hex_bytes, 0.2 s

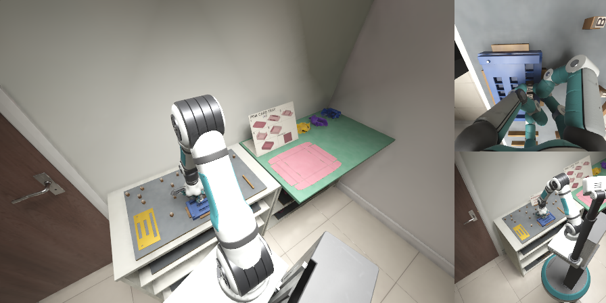R -164 800 502, 1 100 -1, 42 1 91, 28, tips 0 28 100, 25 -8 109, 8 8 146, -16 22 108, -11 -5 147. Base. Camera 854, 0 67 74, 100 0 0

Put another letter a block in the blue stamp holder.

800800800800800800CC280080080080080080087F88B83A80080080075A7B5834800800800
